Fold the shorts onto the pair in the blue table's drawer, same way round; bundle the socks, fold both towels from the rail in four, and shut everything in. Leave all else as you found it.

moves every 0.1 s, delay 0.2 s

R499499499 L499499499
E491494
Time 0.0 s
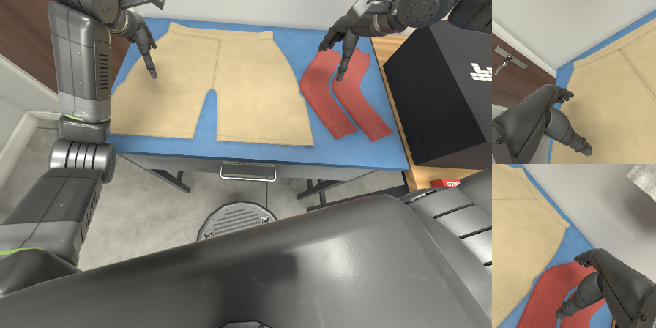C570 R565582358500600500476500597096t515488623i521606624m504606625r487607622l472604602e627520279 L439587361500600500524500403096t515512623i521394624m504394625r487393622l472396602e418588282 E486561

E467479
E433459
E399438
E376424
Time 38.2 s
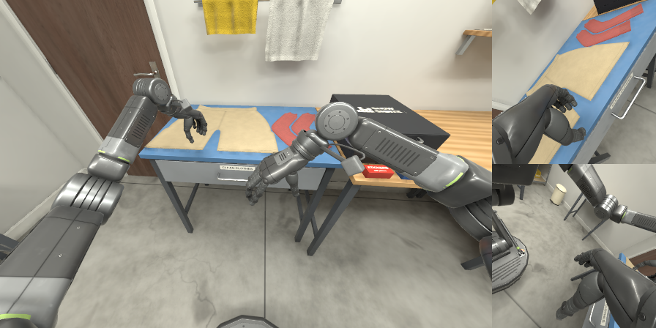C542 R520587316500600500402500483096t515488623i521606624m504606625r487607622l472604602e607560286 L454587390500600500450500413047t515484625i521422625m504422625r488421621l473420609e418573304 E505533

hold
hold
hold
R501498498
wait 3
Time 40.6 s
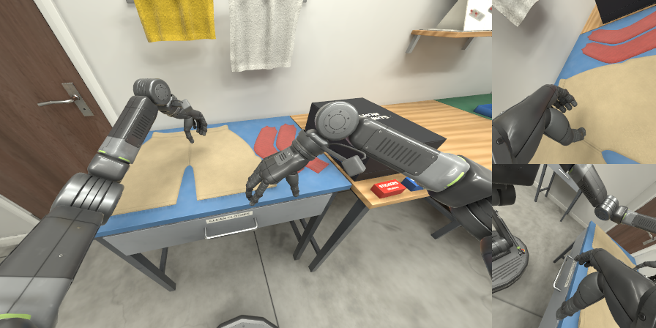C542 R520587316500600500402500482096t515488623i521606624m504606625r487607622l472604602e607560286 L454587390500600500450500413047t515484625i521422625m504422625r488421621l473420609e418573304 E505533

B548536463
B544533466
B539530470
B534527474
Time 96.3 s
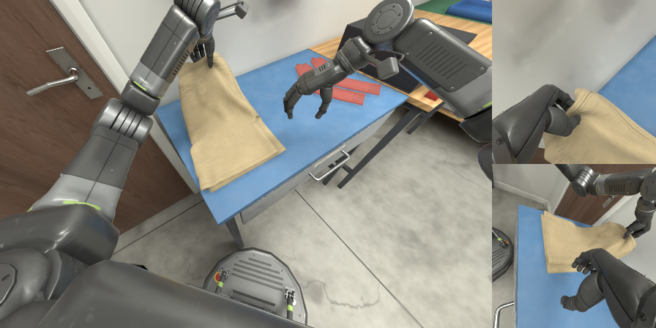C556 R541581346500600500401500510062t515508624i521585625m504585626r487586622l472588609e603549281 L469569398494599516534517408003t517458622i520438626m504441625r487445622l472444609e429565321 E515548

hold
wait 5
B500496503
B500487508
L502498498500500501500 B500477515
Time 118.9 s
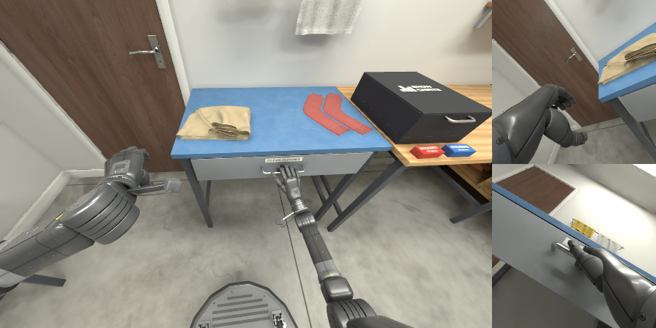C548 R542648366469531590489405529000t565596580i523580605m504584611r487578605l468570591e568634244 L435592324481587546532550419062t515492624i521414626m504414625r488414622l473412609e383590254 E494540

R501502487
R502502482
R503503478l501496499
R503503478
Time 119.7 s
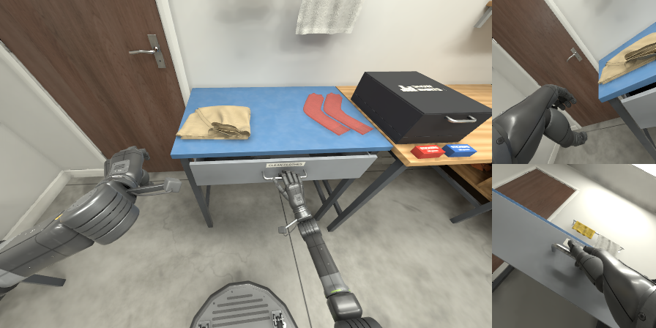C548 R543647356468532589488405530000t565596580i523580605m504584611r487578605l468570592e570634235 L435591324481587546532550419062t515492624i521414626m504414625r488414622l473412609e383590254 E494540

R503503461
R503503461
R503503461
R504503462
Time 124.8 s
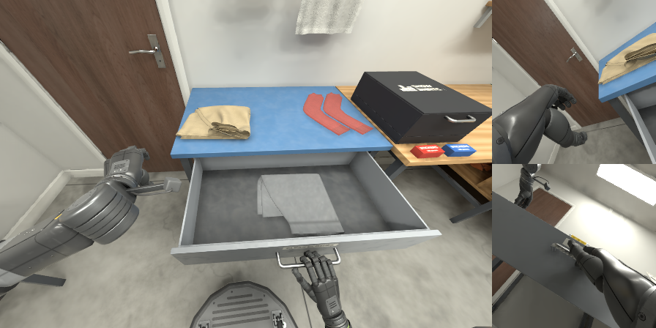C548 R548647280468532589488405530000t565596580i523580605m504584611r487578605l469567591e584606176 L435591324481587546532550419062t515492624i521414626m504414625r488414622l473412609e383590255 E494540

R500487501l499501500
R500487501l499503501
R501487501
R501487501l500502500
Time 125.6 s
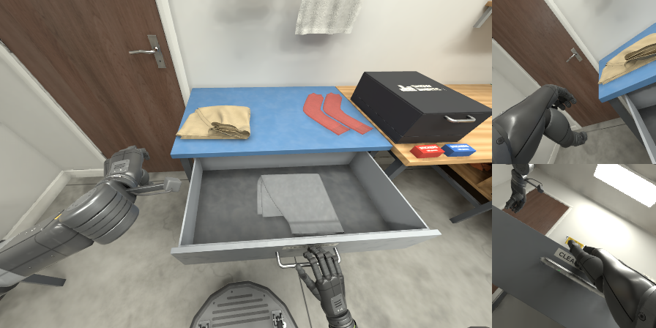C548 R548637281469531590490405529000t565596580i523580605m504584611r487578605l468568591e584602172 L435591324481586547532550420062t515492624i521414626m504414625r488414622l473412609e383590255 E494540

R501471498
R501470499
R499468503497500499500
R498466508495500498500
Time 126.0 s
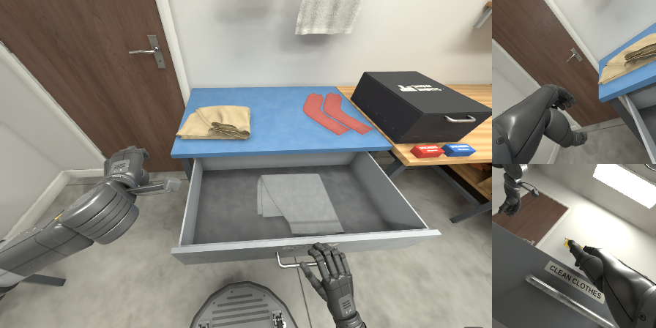C548 R548626280469531590490405529000t565596580i523580605m504584611r487578605l468568591e586596169 L435591324481586547532550420062t515492624i521414626m504414625r488414622l473412609e383590255 E494540

R498464510494500498500
R498465510494500498500
R499475507495500499500
R499488503
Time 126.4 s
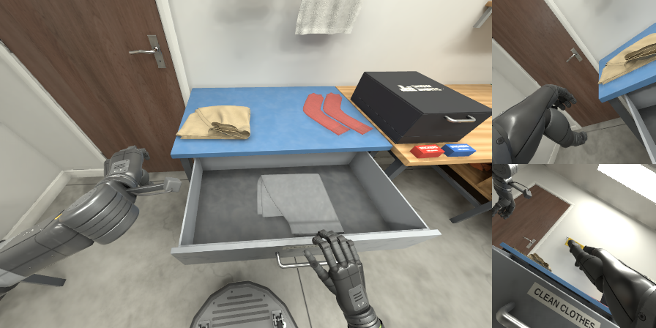C548 R548613282470537588488407535000t565596580i523580605m504584611r487578605l468568591e588589165 L435591324481586547532550420062t515492624i521414626m504414625r488414622l473412609e383590255 E494540

hold
hold
hold
hold
hold
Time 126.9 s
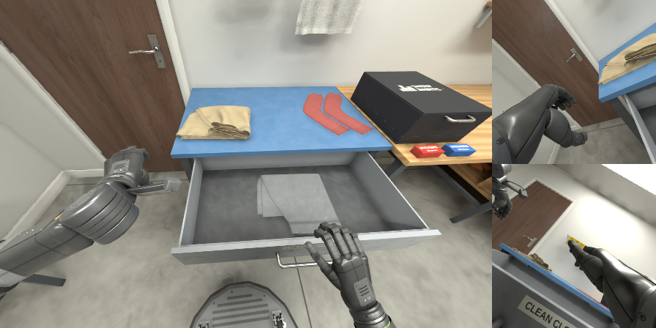C548 R547607284470541586487409539000t565596580i523580605m504584611r487578605l468568591e589586164 L435591324481587546532550419062t515492624i521414626m504414625r488414622l473412609e383590255 E494540

R500501503
hold
hold
hold
Rt501498501i500500502
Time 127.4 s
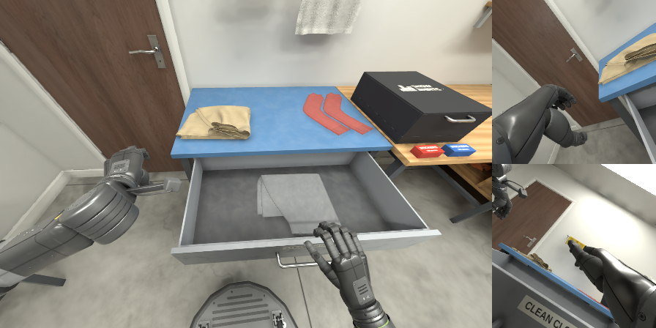C548 R547607284470541586487409539000t565596580i523580605m504584611r487578605l468568591e589587165 L435591324481587547532550419062t515492624i521414626m504414625r488414622l473412609e383590255 E494540

Rt510481512i500505510m500502502r500501502
Rt508450532i499514518m500507507r500505506l501505506
Rt482422541i499522515m500513510r501517513l502516513
Rt447414531i499518507m500518510r501524513l503529512
Rt449444514i499506502r501521508l502530502
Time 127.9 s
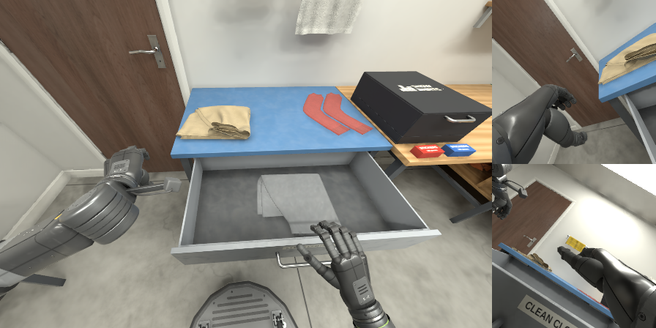C548 R547607284470541586487409539012t575564601i522592621m504590617r487583610l469572596e589587165 L435591324481587547532550419062t515492624i521414626m504414625r488414622l473412609e383590255 E494540

Rt465469499i499501500m500507503l502515498
Rt486487497i499500500
Rt493493498
Ri500501500
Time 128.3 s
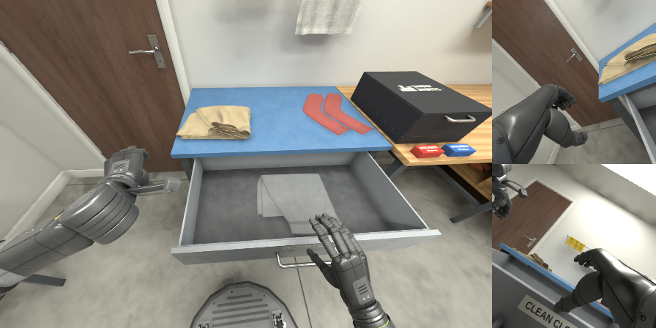C548 R547607284470541586487409539096t520492624i521604625m504606625r488607621l471603603e589587165 L435591324481587547532550419062t515492624i521414626m504414625r488414622l473412609e383590255 E494540

hold
R504499502t500503501i500493501m500497500r500496500l500495503
R519495503502499500500t500509501i500490501m500491500r500491500
R534491503503498501500t500505501i500499500m500498500r500493500l500498501
R540489504503497501500t500518503i500494502m500494500r500494500l500498501
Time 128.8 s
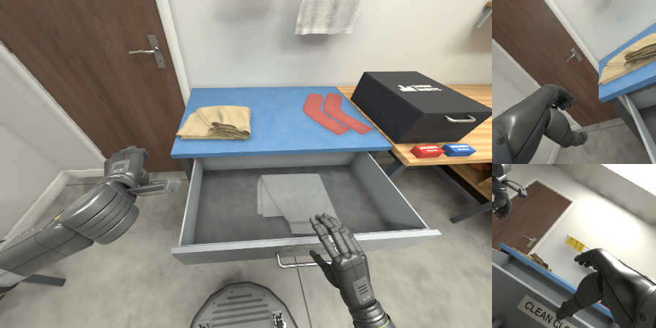C548 R548607284470541586487409539096t515488623i521603625m504605625r488606622l472601604e589587165 L435591324481587547532550419062t515492624i521414626m504414625r488414622l473412609e383590255 E494540

R541489504503497501500t500503500i500498500l500501500
R540489504504497501500t500510501i500493501m500497500l500499501
R540489505504498502500t500518500i500490500m500496500e514491505
R541488505504498502500t500497499i500502499m500499500e506498503
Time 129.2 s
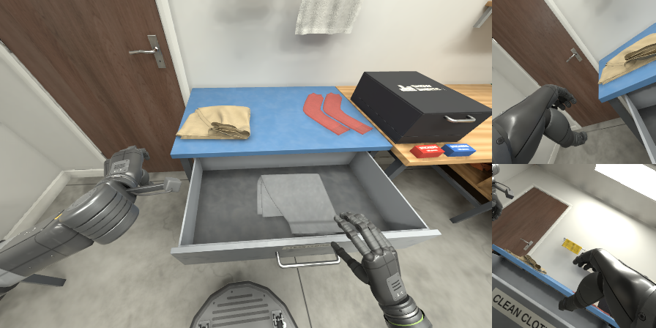C548 R563603286466537586486407534079t515502626i521595627m504598625r488597622l472598606e600580168 L435591324481586547532550419062t515492624i521414626m504414625r488414622l473412609e383590255 E494540

R538488509502498501500t500490498i500505499e503504503
R526487525498497498500e510515514
R514486542494497497500t500494499e522520527
R509484550492497496500e536510538
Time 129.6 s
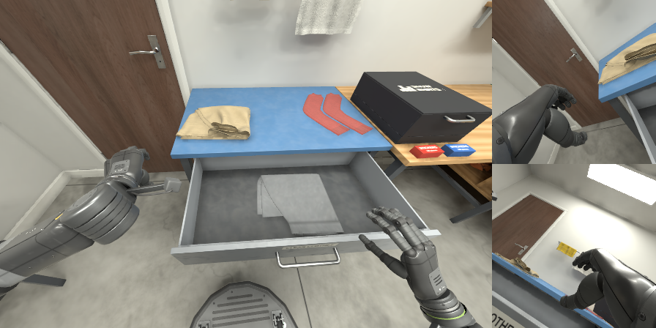C548 R578599287462532587487405529071t515507626i521592626m504595625r488597622l472597606e604578170 L435591324481587547532550419062t515492624i521414626m504414625r488414622l473412609e383590255 E494540

R508484550492497496500e543496543
R508484550492497495500e544488550
R504486549491497495500e540484552 L500500502499501500500t500504500i500497500m500496500r500496500l500497499
R489490542491498495500 L499497510497505500500t500506500i500495500m500495500r500495500l500496499
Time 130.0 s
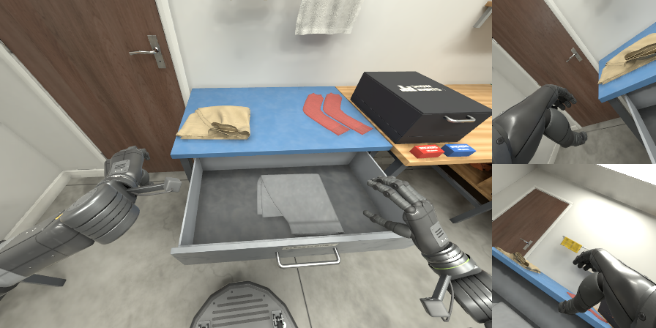C548 R585592307458543580480410538083t515498624i521596626m504596625r488597622l472597606e618581185 L435591324481587546532550419062t515492624i521414626m504414625r488414622l473412609e382590255 E494540

R474494536492500495500 L499494518495509499500t500505500
R467497531492501495500 L499493520494510499500r500498500
R466496531491501495500 L499492520495511499500
R466497532491500495500 L500492521495511499500
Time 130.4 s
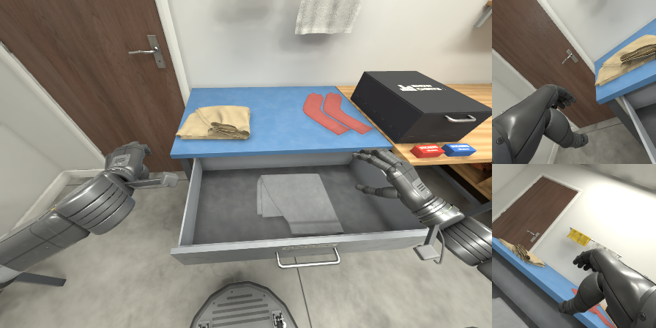C548 R581588324459555573473417548083t515498624i521596626m504596625r488597622l472597606e632576206 L435590328484589544526547415072t515496625i521410626m504410625r487410622l473409608e381588255 E494540

R468498529492500495500 L500493520495510498500
R477499521494500496500 L500495514496507499500
R485499513496500498500 L499496508498505499500
R488499509497500498500 L500497505499504499500
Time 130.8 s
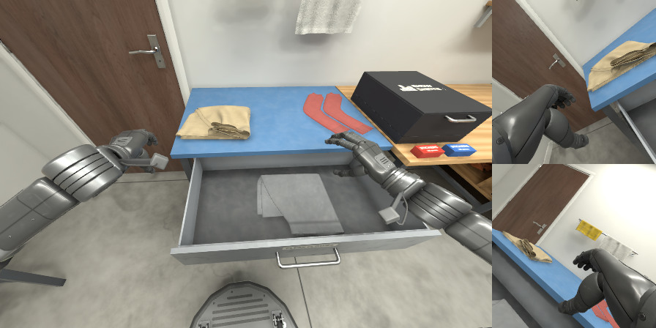C548 R568587337464566565467425558083t515498624i521596626m504596625r488597622l472597606e638573228 L435587336492592538513539409073t515497625i521409626m504410625r487409622l473409608e380584257 E494540

R489498508497500498500 L500497505498503500500
R489499509497500498500 L500497506498503500500
R489499510497500499500 L500497507498503499500
R490498509498500499500 L499497506499503499500
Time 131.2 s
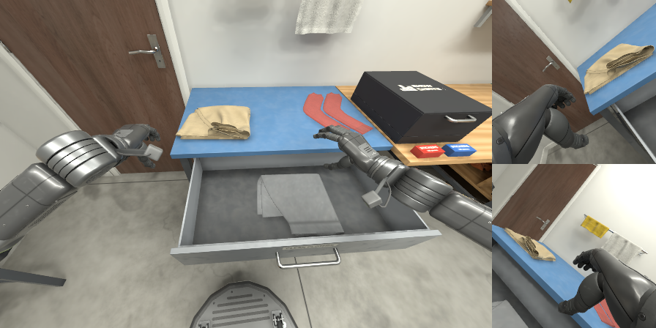C548 R562587342466571562465429562083t515498624i521596626m504596625r488597622l472597606e639568239 L435586339495593535508536407073t515497625i521409626m504410625r487409622l473409608e381583258 E494540

R491497508498500498500 L499497505499503500500
R491498508498500498500 L500497504499503500500
R491498508498500499500 L500497505499503500500
R491498508498500499500 L500498505498503500500
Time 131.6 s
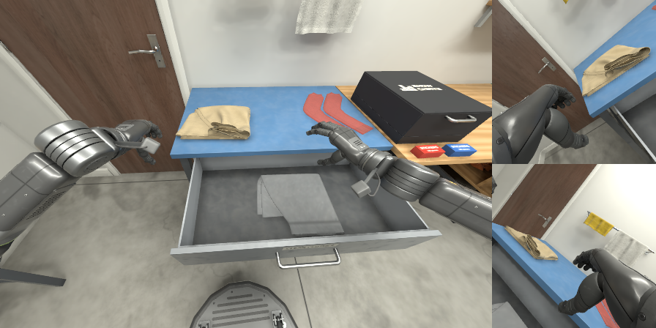C548 R558587346467574559464433565083t515498624i521596626m504596625r488597622l472597606e638565247 L436586342497594533503533406073t515497625i521409626m504410625r487409622l473409608e381582259 E494540

R490497508498500499500 L499497505498503500500
R490497508498500499500e492517515 L500497505499503499500
R484497515496500498500e485523526 L500496509498505499500e501494505
R475497524493500496500e476527542 L500494515495508499500
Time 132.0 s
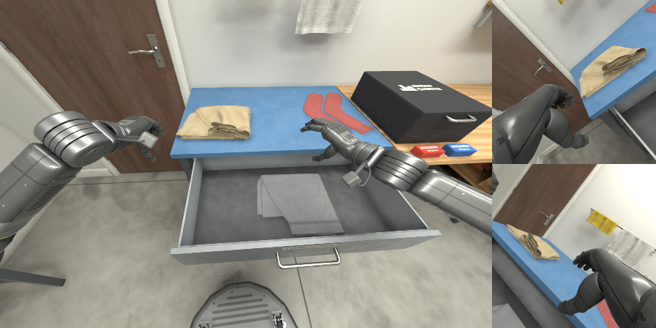C548 R555587350469576556463436567083t515498624i521596626m504596625r488597622l472597606e636570253 L436585344499595531499531405073t515497625i521409626m504410625r487409622l473409608e381581260 E494540

R465496526492500495500e467526553 L502495521495508499500
R459497523491501495500e461522555 L504500524496506500500
R457496519491503495500e457514552 L505502525496504501500
R458495518491503495500 L505500525497503501500
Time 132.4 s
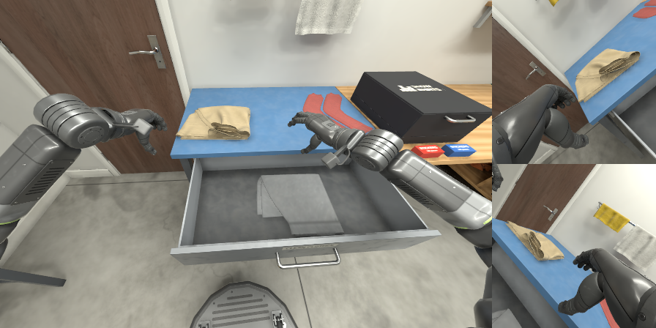C548 R545586359473583549460444572083t515498624i521596626m504596625r488597622l472597606e626581269 L436583351503597525490525404073t515497625i521409626m504410625r487409622l473409609e383579265 E494540

R458496517491503495500 L506500524497503500500
R458497518491503496500 L506502524497503500500
R458497519491503496500 L506501526497503501500
R459497519491503495500 L506502525497503501500
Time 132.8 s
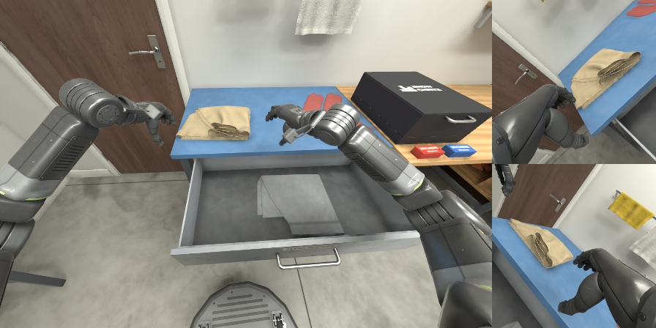C548 R527586367481591537459458581083t515498624i521596626m504596625r488597622l472597606e607585290 L439585361503598519485519403073t515497625i521409626m504410625r487409622l473409609e390578273 E494540

R458497518491503495500 L507502524497503501500
R458497518491503496500 L506501525497503501500
R458497518491503496500 L506501525497503501500
R460497518492503496500 L506501525497502500500
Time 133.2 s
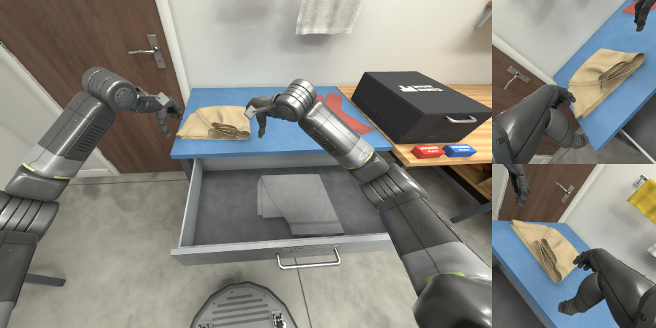C548 R509586374489596525460473588083t515498624i521596626m504596625r488597622l472597606e586580305 L441586372503599514480514403073t515497625i521409626m504410625r487409622l473409609e398575281 E494540

R471497513495502497500 L505500517498502500500
L502499506
R500498499500500500500
hold
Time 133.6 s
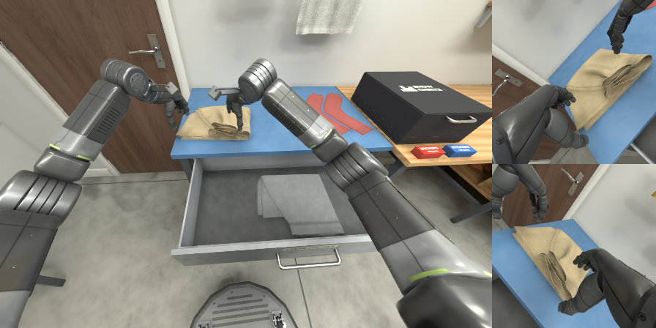C548 R493585381495599513462486592083t515498624i521596626m504596625r488597622l472597606e565572311 L444587382503600508476509403073t515497625i521409626m504410625r487409622l473409609e407571289 E494540

R501499499
hold
hold
hold
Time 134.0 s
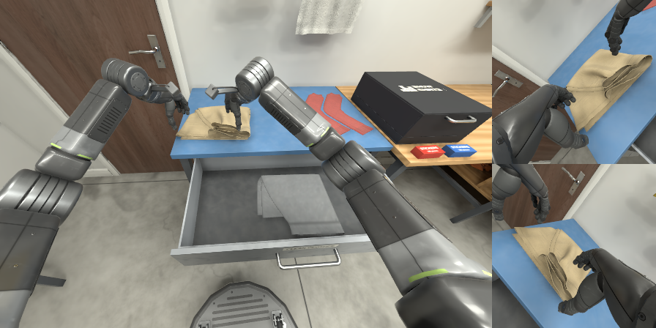C548 R493585381495599513462487592083t515498624i521596626m504596625r488597622l472597606e564571312 L444587383503600509476509403073t515497625i521409626m504410625r487409622l473409609e407571289 E494540

hold
R499512510500499500500t500499500i500501500m500501500r500501500l500501500 L503510507500501500500
R496526521500498500500 L505522515
R495534527500498500500 L506530519499502501500
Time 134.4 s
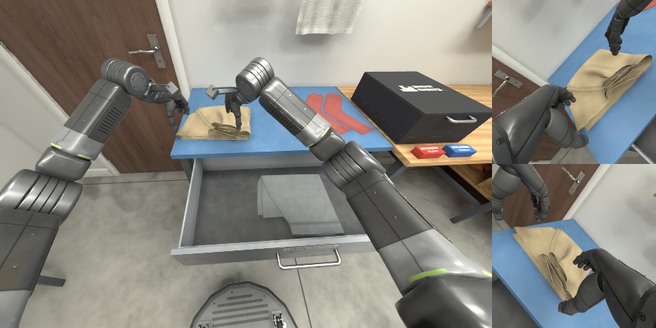C548 R493585382495599513462486592083t515498624i521596626m504596625r488597622l472597606e564572312 L444587383503600509476509403073t515497625i521409626m504410625r487409622l473409609e407571289 E494540

R495530525501498500500 L505527518500502501500
R497522514 L503520510
R499515504 L501514502
R501511499e502504499 L500510498
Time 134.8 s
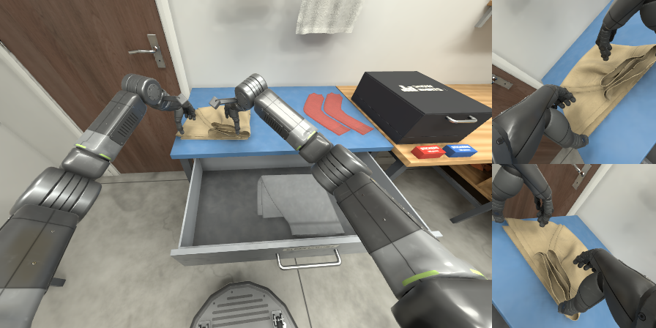C548 R490599392495599512459487590085t515497624i521597626m504597625r488597622l472596606e558574311 L446600390502600508473508404073t515497625i521409626m504410625r487409622l473409609e413573291 E494540

R501512499 L501511498
R501511500 L501512499
R501511499 L501511500
R501509499 L500509499
